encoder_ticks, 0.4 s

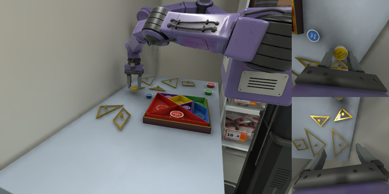R joints 128 42 48 82 90 97 -107, 571 -291 201, 0 0 -100, 96 27 0, 94. L joints 99 -14 58 50 -35 -84 -1, 550 -96 48, 0 0 -100, 99 17 0, 45. Torso joints 726. Base. Camera 192 675 355, 32 -86 -40, -93 -36 1
3507,2523,2591,2986,3073,3150,830,94,3178,1894,2705,2612,1647,1090,2039,45,726,0,0,2048

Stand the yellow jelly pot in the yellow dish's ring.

3507,2523,2591,2986,3073,3150,829,94,3352,2034,2729,3010,1614,1177,2182,43,726,0,0,2048
